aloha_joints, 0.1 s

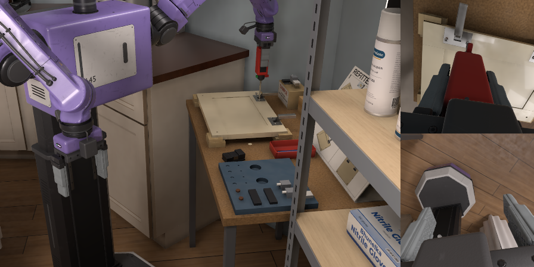R joints 166 28 5 140 118 44 -149, 340 -252 980, 0 0 -100, -1 -100 0, 94. L joints 152 40 -81 88 44 -61 -32, 130 734 987, -1 1 -100, 79 -62 -1, 46. Torso joints 785. Base. Camera 1145 -757 1548, -60 67 -44, 74 67 1
[2.655, 0.701, -1.412, 1.530, 0.769, -1.062, -0.558, 0.49, 2.893, 0.494, 0.086, 2.448, 2.054, 0.773, -2.604, 1.00, 0.785, 0.000, 0.000, 0.000]

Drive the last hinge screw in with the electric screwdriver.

[2.666, 0.692, -1.435, 1.514, 0.770, -1.106, -0.537, 0.38, 2.896, 0.495, 0.085, 2.450, 2.054, 0.774, -2.605, 1.00, 0.784, 0.000, 0.000, 0.000]
